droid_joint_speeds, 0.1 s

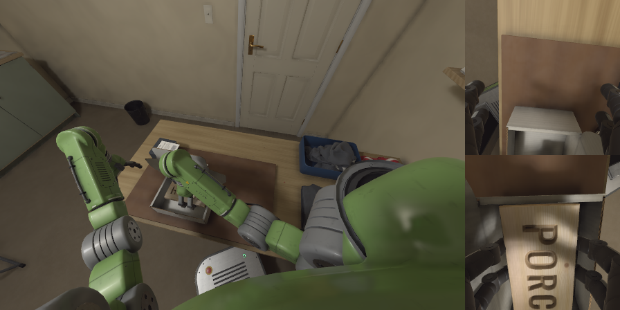R joints -38 -14 65 65 112 157 3, 397 51 902, 0 0 -100, -85 53 0, 69, tips 18 -44 146, 18 41 147, -18 41 146, -18 -44 146. L joints 13 1 70 45 115 154 -105, 535 301 947, 0 0 -100, 89 -46 0, 126, tips 18 74 147, 18 -74 147, -18 -74 147, -18 74 147. Torso joints 706. Base. Camera 102 -23 1544, 56 -20 -81, -33 -94 0

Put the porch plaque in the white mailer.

[-0.13, 0.29, -0.30, -0.29, 0.70, -0.82, 0.92, 0.57, 0.000, 0.000, 0.000, 0.000, 0.000, 0.000, 0.000, 0.000, 0.000, 0.000, 0.000, 0.000, 0.00, -0.01, 0.02, 0.00, -0.01, 0.01, -0.01, 0.00, 0.000, 0.000, 0.000, 0.000, 0.000, 0.000, 0.000, 0.000, 0.000, 0.000, 0.000, 0.000, -0.002, 0.000, 0.000, 0.00]
